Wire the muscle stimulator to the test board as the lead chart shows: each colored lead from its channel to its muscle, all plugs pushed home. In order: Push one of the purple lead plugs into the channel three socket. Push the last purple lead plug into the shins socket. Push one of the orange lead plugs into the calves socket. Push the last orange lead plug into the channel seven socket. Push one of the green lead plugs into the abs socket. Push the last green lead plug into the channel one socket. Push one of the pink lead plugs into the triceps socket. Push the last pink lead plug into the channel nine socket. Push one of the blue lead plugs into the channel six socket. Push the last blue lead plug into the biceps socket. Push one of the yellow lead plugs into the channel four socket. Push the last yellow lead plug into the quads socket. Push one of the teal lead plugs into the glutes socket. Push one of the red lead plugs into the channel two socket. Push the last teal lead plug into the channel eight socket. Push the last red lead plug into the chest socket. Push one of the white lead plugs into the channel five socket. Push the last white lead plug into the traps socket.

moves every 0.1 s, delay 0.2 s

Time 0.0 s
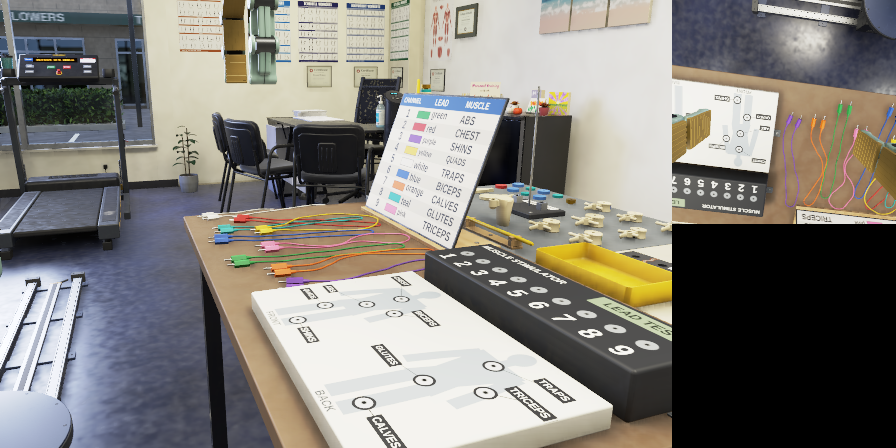C514 R469499453500600500466500594176e377358499

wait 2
R500500501 B500499500
R499500502 B500498500
R499500503 B500497500
R499500504 B500496500
R498500505 B500496500
R498500505 B500495500
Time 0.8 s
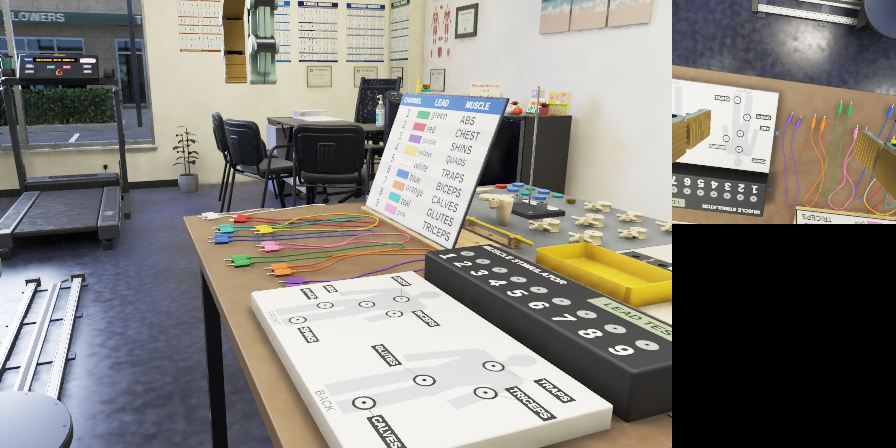C514 R469499453500600500466500594176e377358499

R497500506 B500494500
R498500506 B500492500
R497500507 B500492500
R497499508 B500491500
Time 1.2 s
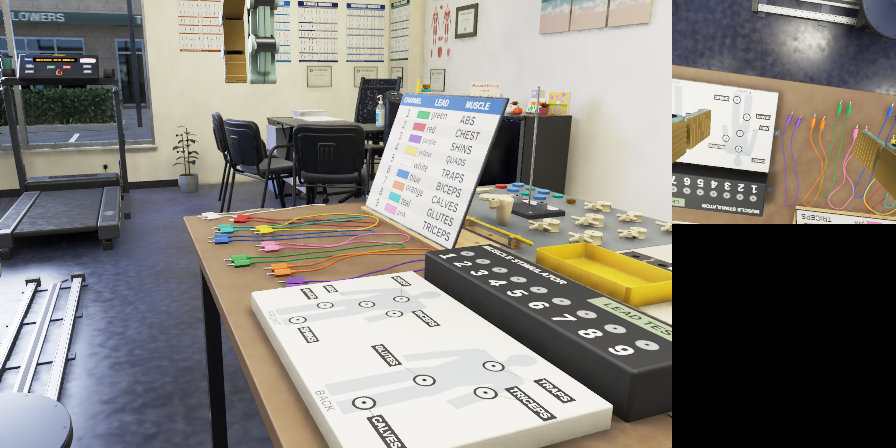C514 R469500453500600500466500594176e377356498

R497500510 B500490500
R497500510 B500489500
R496501511 B500489500
R495499512 B500488500
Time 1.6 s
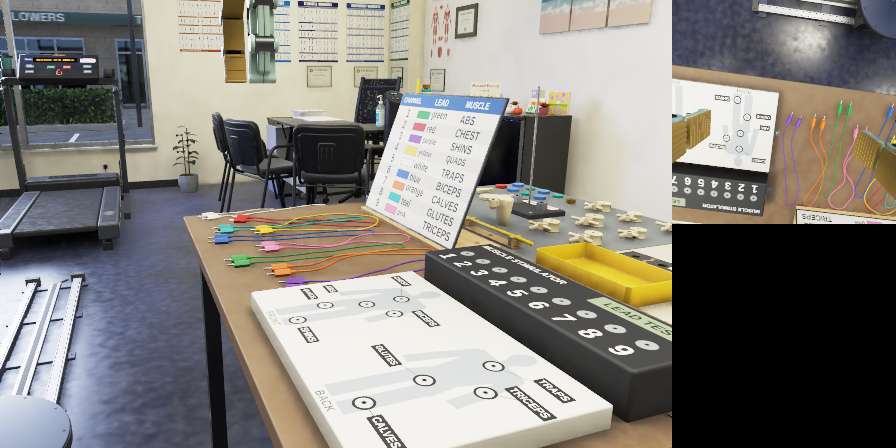C514 R469499453500600500466500594176e377355496

R495500512 B500488500
R496500512 B500487500
R496500513 B500486500
R495500514 B500485500
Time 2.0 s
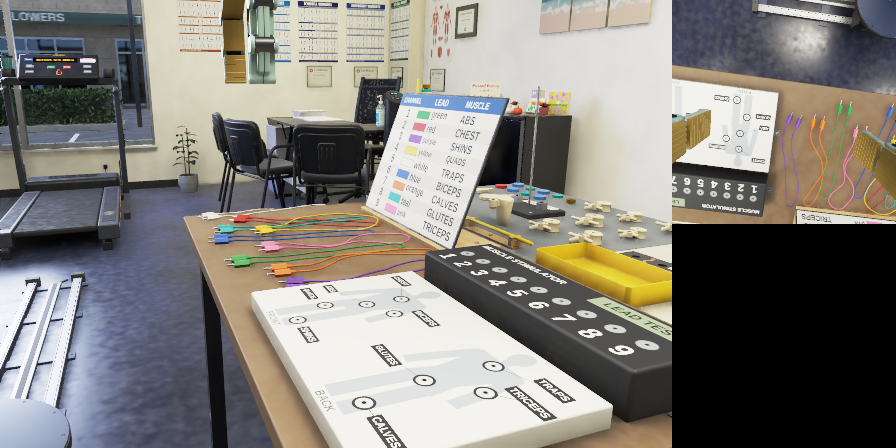C514 R469499453500600500466500594176e377353495

R494500514 B500485500
R494500515 B500484500
R494499515 B500484500
R495500515 B500483500
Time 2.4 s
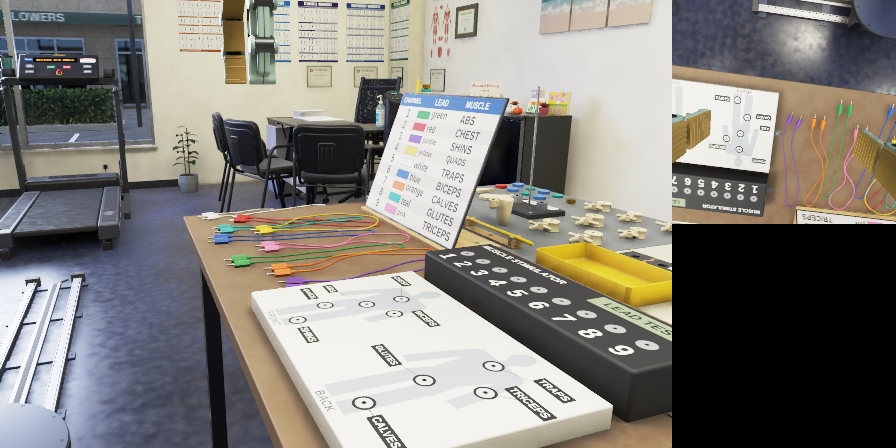C514 R469499453500600500466500594176e378350492

R494500516 B500483500
R494500516 B501483500
R494500516 B501483500
R494500517 B500482500
